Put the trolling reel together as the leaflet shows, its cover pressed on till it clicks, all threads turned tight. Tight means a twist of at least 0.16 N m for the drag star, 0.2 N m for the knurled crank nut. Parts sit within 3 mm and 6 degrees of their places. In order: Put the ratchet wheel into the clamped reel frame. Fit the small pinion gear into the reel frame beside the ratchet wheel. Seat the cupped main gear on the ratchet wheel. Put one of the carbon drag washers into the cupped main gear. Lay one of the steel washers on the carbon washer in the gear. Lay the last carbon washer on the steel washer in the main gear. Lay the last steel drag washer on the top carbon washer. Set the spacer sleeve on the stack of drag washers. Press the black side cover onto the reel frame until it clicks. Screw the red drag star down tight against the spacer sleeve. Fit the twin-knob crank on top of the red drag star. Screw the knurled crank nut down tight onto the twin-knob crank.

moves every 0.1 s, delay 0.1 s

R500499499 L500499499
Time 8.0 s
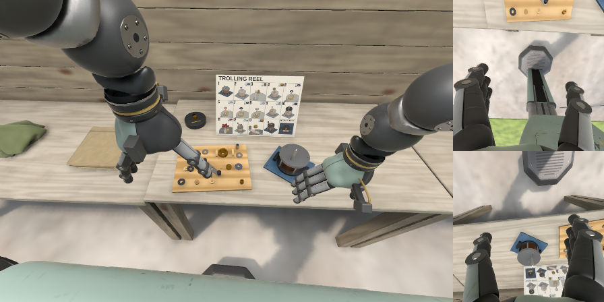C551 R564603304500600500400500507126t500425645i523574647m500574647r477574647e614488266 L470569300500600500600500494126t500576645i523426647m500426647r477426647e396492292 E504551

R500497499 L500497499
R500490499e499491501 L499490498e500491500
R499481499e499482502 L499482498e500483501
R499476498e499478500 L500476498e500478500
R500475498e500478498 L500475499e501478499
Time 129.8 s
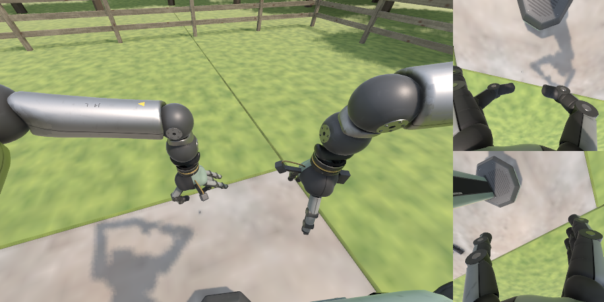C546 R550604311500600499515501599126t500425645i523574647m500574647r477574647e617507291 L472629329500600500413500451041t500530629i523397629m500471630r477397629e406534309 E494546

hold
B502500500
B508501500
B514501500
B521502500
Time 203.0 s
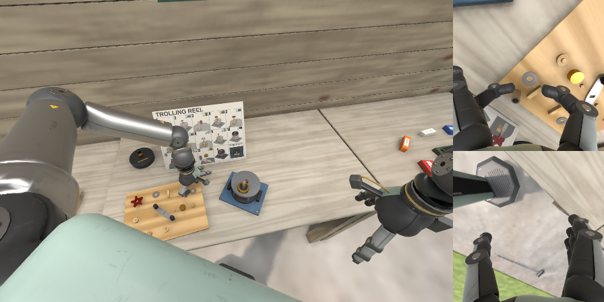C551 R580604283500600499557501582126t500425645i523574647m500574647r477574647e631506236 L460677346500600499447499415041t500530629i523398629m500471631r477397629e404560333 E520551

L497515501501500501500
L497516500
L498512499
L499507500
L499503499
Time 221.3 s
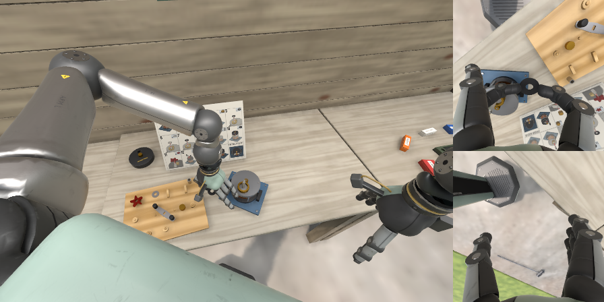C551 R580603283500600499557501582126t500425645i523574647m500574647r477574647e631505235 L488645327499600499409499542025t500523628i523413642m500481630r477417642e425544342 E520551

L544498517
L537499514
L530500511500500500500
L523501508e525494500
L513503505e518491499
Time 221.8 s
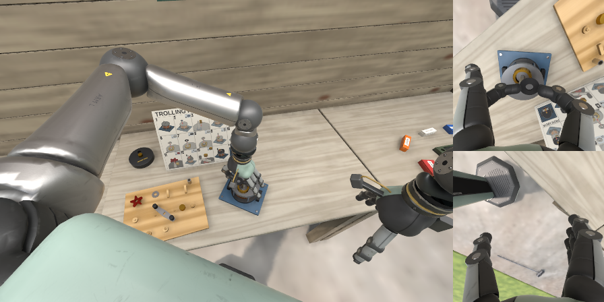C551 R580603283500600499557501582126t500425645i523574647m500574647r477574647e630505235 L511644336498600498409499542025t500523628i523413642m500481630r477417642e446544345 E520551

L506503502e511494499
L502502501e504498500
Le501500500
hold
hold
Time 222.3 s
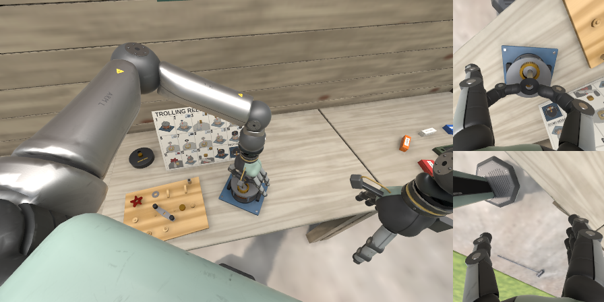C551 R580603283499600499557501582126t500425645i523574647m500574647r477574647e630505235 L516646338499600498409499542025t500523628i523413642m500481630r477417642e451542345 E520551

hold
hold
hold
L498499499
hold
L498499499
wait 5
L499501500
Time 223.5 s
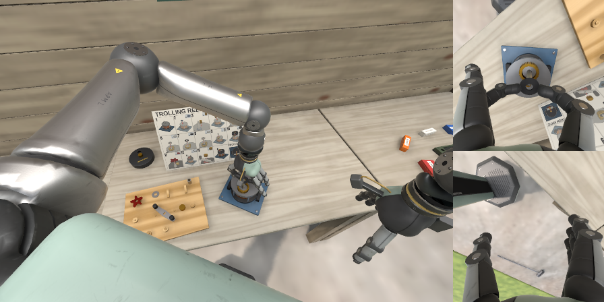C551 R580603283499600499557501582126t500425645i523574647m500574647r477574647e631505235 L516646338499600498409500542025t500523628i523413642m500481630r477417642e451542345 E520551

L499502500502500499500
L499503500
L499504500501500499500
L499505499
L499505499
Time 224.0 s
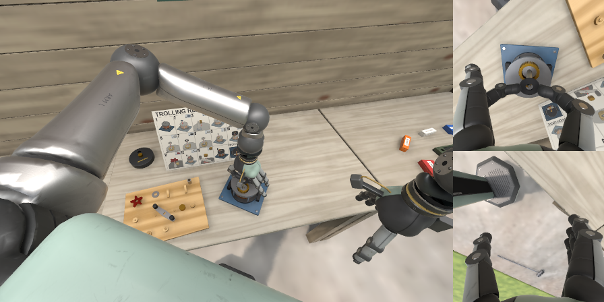C551 R580603283500600499557501582126t500425645i523574647m500574647r477574647e631505235 L516647339500600500409500542025t500523628i523413642m500481630r477417642e451543345 E520551

L499505499
L499505500
L499505499
L499505499
L499505499
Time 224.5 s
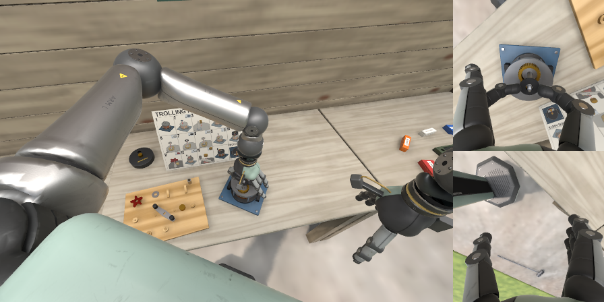C551 R580603283500600499557501582126t500425645i523574647m500574647r477574647e631505235 L516651339500600500409500542025t500523628i523413642m500481630r477417642e451545345 E520551

L499505499
L499505499
L499505499
L499505499
L499505499
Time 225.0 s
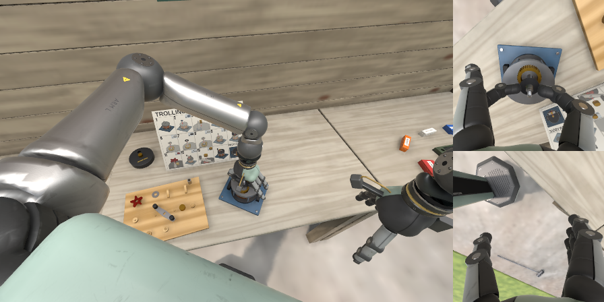C551 R580603283500600499557501582126t500425645i523574647m500574647r477574647e631505235 L516654339500600500409500542025t500523628i523413642m500481630r477417642e452547345 E520551

L499505499
L499505499
L498505499
L498505499
L499505499
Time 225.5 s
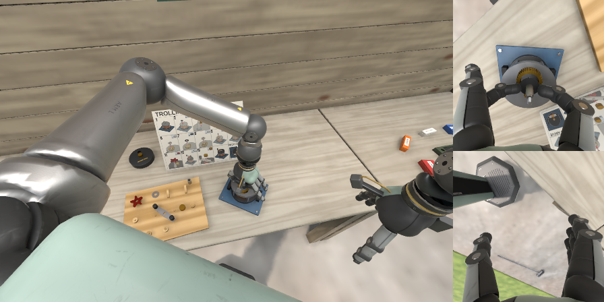C551 R580603283499600499557501582126t500425645i523574647m500574647r477574647e631505235 L516657339500600500409500542025t500523628i523413642m500481630r477417642e452549345 E520551

L499505499
L499504499
L499503499
L499502499t500499500i500498498m500502500
Lt500499500i500499500m500501500
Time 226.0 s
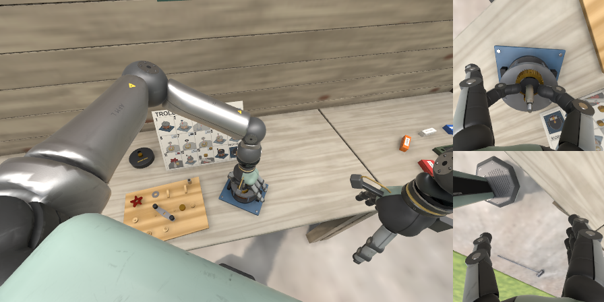C551 R580603283500600499557501582126t500425645i523574647m500574647r477574647e631505235 L516659339500600500409500542025t500523628i523413642m500481630r477417642e453551345 E520551

Lt500501500m500499500
hold
Lt500502500m500498500
Lt500503500i500498499m500497500r500498499
Lt500504500i500491494m500494500r500490494
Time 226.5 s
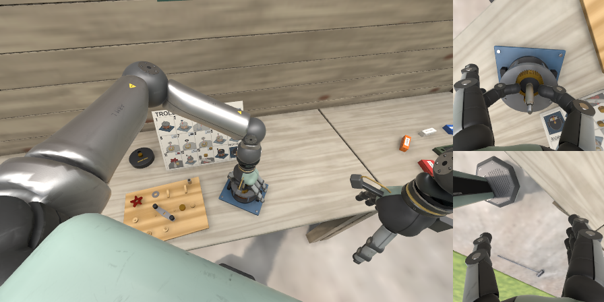C551 R580603283500600499557501582126t500425645i523574647m500574647r477574647e631505235 L516660339500600500409500542027t500524628i523413641m500480630r477417642e453551345 E520551

Li500490493r500486491
Li500490492r500487491
Li500492494r500490492
Li500493494r500493495
Li500496497
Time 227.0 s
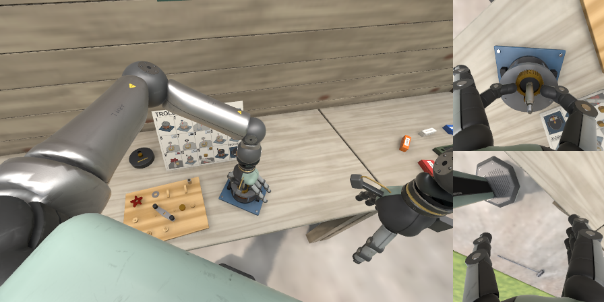C551 R580603283499600499557501582126t500425645i523574647m500574647r477574647e631505235 L516660339500600500409500542036t500528628i523402633m500474630r477401632e453551345 E520551

Li500497497
Lr500499499
Li500497498
Li500496496
Li500497497
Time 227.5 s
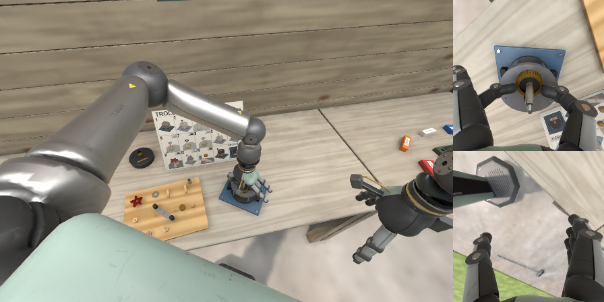C551 R580603283500600499557501582126t500425645i523574647m500574647r477574647e631505235 L516660339500600500409500542037t500528628i523399631m500474630r477398629e453551345 E520551

L498497498t500502500m500497500
L497491496
L489485492
L473483486500499500500e476486502
L457487486500498500500
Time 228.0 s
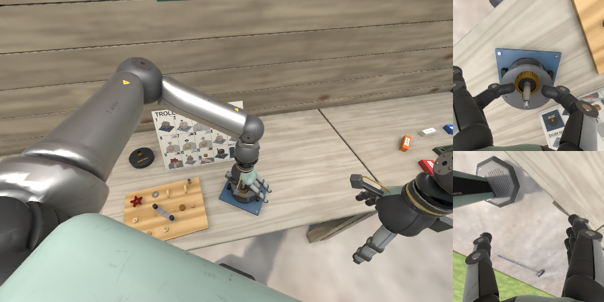C551 R580603283499600499557501582126t500425645i523574647m500574647r477574647e630505235 L512655336500600500409500542041t500530628i523397629m500472630r477397629e450549345 E520551

L444495489500498500500
L438502493500498500500
L439506496500498500500
L439510498500498500500e442503484
L440512499500498500500e443502479
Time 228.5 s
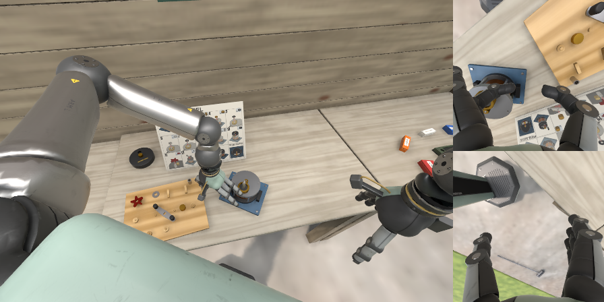C551 R580604283499600499557501582126t500425645i523574647m500574647r477574647e631506235 L483655332500600501408500538041t500530628i523397629m500471630r477397629e423547342 E520551

L441512500500497500500e442507473
L441514501e441513467
L440516503500498500500e446513462
L441516505500497500500e450509460
L443517506e457510459
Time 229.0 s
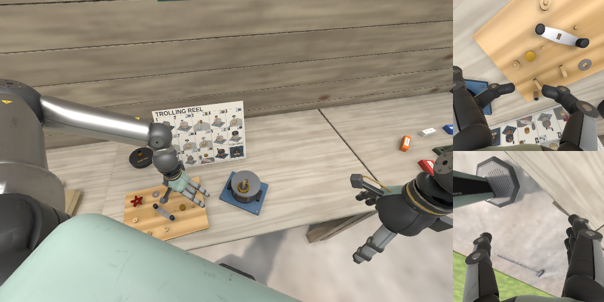C551 R580603283499600499557501582126t500425645i523574647m500574647r477574647e631506235 L450663333501600500406501534041t500530628i523397629m500471630r477397629e391551326 E520551

L445518507500498500500e467507463
L450517508500498500500
L458516509
L467514510500499500500
L475512511
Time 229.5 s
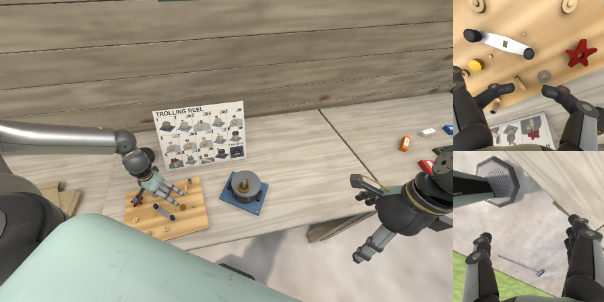C551 R580603283500600499557501582126t500425645i523574647m500574647r477574647e631506236 L424673337502600499405502531041t500530628i523397629m500471630r477397629e375554307 E520551

L485509510501499501500
L492506507
L498503504
hold
L501499499
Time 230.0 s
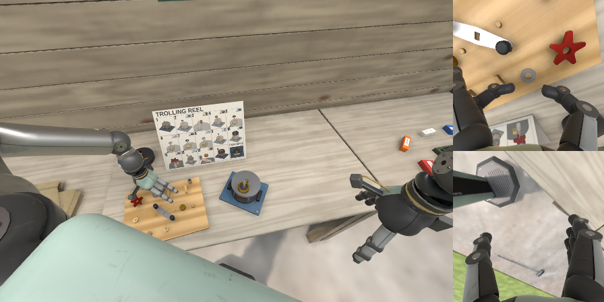C551 R580603283500600499557501582126t500425645i523574647m500574647r477574647e631505236 L417677341501600500405501530041t500530628i523397629m500471630r477397629e374555306 E520551

hold
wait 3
L502499499
hold
hold
hold
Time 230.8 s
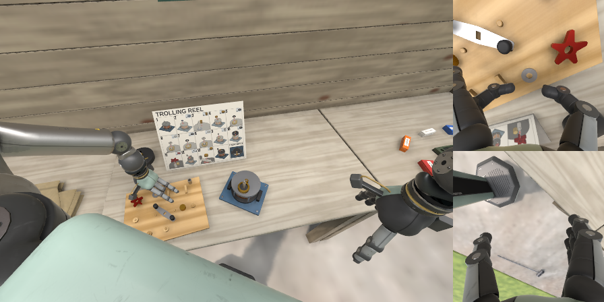C551 R580603283500600499557501582126t500425645i523574647m500574647r477574647e631505236 L418677341501600500405501530041t500530628i523397629m500471630r477397629e374555307 E520551

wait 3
L501505498
L501511498499500501500
L500515498
L500515498
L501512497
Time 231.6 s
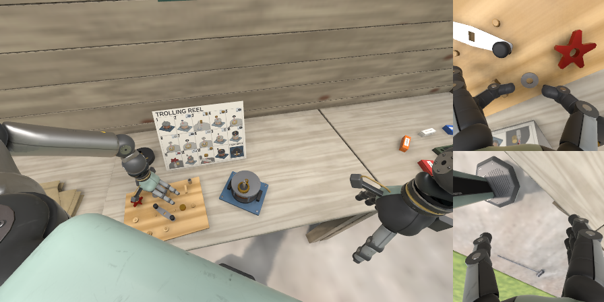C551 R580603283500600499557501582126t500425645i523574647m500574647r477574647e631505236 L418682341500600499405500530041t500530628i523397629m500471630r477397629e376557309 E520551

L500507498500500500500
L500503499
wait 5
L500500499
hold
hold
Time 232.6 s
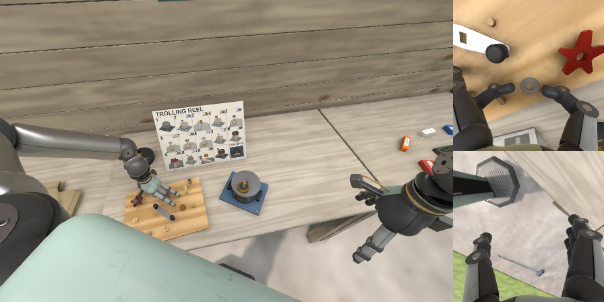C551 R580603283500600499557501582126t500425645i523574647m500574647r477574647e631505236 L418685341500600499405500530041t500530628i523397629m500471630r477397629e378558311 E520551

L500500499
Lm500500501
Lt500500501
Lt500495501m500503501
L500501499m500505501
L500501499t500495500m500505500
L500500499t500496500m500505500
Lm500505500
Lm500505500
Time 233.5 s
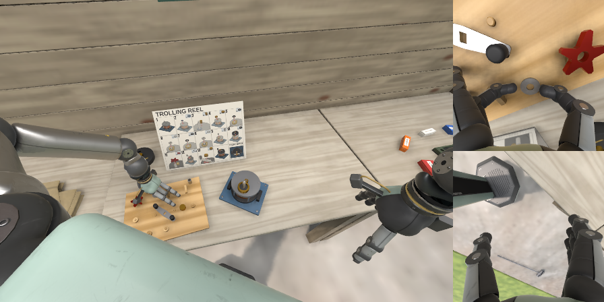C551 R580603283500600499557501582126t500425645i523574647m500574647r477574647e631505236 L418685341500600499405500530033t500526629i523397629m500475630r477397629e378558311 E520551

Lt500498500m500505500
Lt500497500m500505500
Lt500497500m500505500
Lt500499500m500502500
Lt500499499i500501501m500503499r500501501
Lt500497498i500506505m500505497r500506505
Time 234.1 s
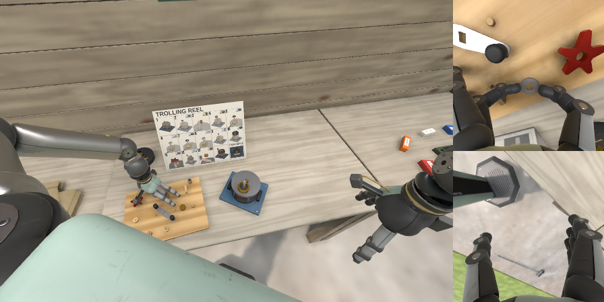C551 R580603283500600499557501582126t500425645i523574647m500574647r477574647e631505236 L418685341500600499405500530026t500524629i523397629m500481631r477397629e378558311 E520551

hold
Lt500496499i500506505m500506498r500506505
Li500506505r500506505
Li500506505r500506505
Li500506505m500505498r500506505
L500495499
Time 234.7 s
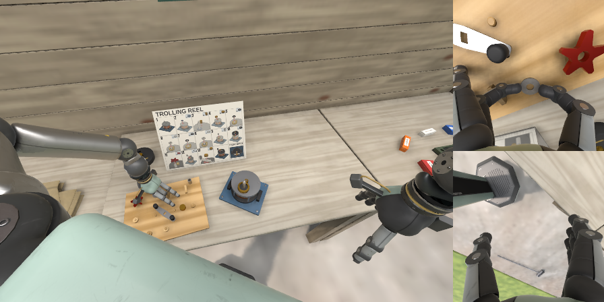C551 R580603283500600499557501582126t500425645i523574647m500574647r477574647e631505236 L418685341501600499405501530025t500525629i523403634m500482631r477402633e378558311 E520551

L499488499i500506505r500506505
L505475499500501501500
L515460498500503501500
L528453498500505501500
L541456497500507500500
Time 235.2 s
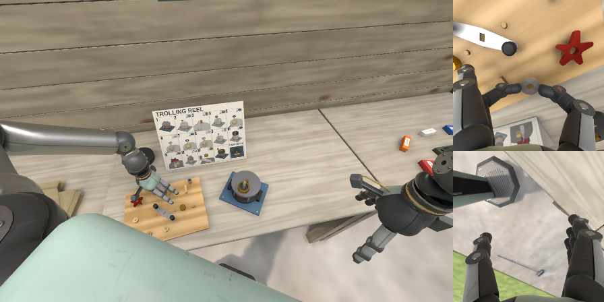C551 R580603283500600499557501582126t500425645i523574647m500574647r477574647e631505236 L421675341500600499405501532025t500525629i523409639m500482631r477408638e375555308 E520551

L550464497500509500500
L556470498500511500500e530492535
L558474498500511500500
L560477497500512500500
L560480495500512500500
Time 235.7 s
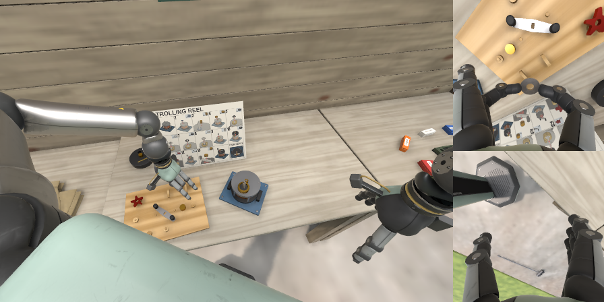C551 R580604283500600499557501582126t500425645i523574647m500574647r477574647e631505236 L448656340500600500412500548025t500525629i523409639m500482631r477409638e386551321 E520551

L561482496500511500500
L562485496500511500500e559492534
L561487496500512500500e560491528
L561488497500512500500e562484523
L560490497500511500500e565485517
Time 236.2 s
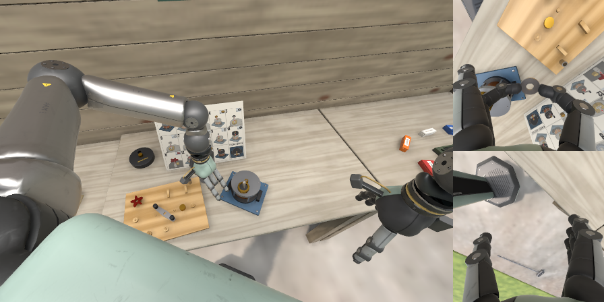C551 R580603283500600499557501582126t500425645i523574647m500574647r477574647e631505236 L481647339499600500425500566025t500525629i523409639m500482631r477409638e414547339 E520551

L557493497500511500500e558491512
L550496497500510499500
L540498497500508499500
L531500498500506499500
L521502498500504500500
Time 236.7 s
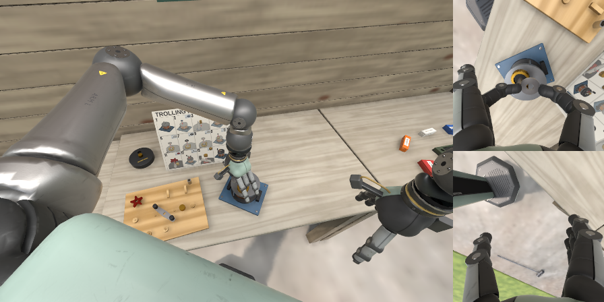C551 R580604283500600499557501582126t500425645i523574647m500574647r477574647e630505236 L509645338499600500439500579025t500525629i523409639m500482631r477409638e443544345 E520551

L512503499501503500500
L505503500
hold
hold
L498499499
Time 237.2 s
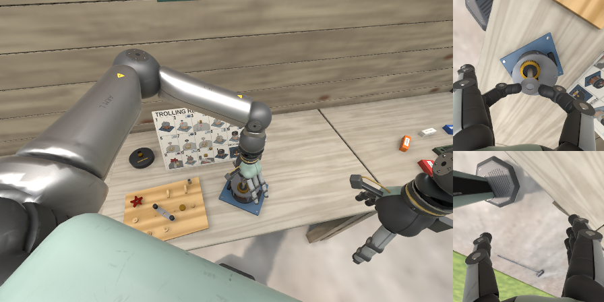C551 R580604283499600499557501582126t500425645i523574647m500574647r477574647e630505236 L516646338499600500442499582025t500525629i523409639m500482631r477409638e451545345 E520551

hold
hold
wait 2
L498499499
L497499499
hold
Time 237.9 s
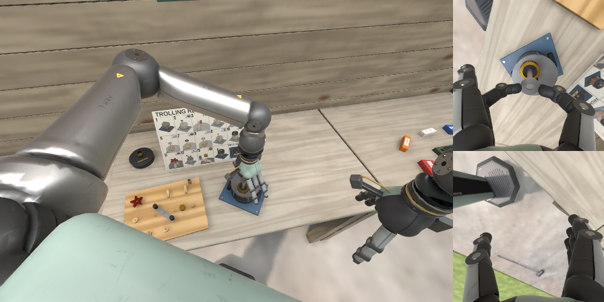C551 R580604283499600499557501582126t500425645i523574647m500574647r477574647e631505236 L516646338499600500442499582025t500525629i523409639m500482631r477409638e450545345 E520551

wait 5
L499500500
L499502500500500499500
L500503499
L499504499
L499504499
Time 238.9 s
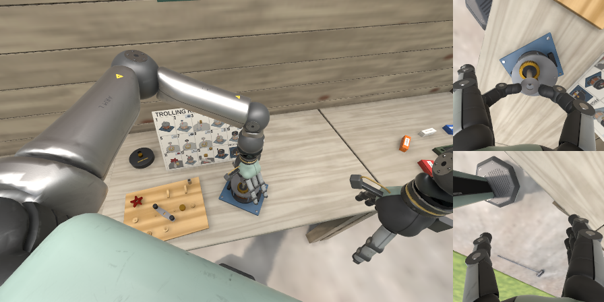C551 R580604283500600499557501582126t500425645i523574647m500574647r477574647e631506236 L516647338500600500442500582025t500525629i523409639m500482631r477409638e450546345 E520551

L499505499
L499505499
L499505499
L499505499
L499505499
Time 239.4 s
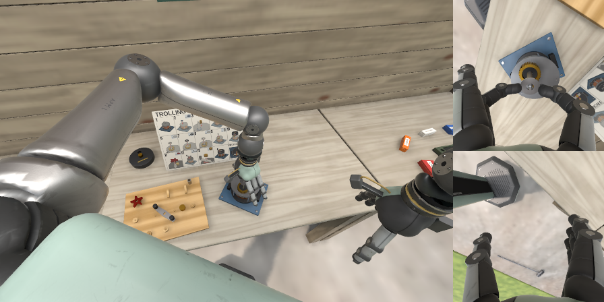C551 R580604283499600499557501582126t500425645i523574647m500574647r477574647e631505236 L516650338500600500442500582025t500525629i523409639m500482631r477409638e450547345 E520551

L499505500
L499505500
L499505499t500495498m500506498
L499505499
L499505499
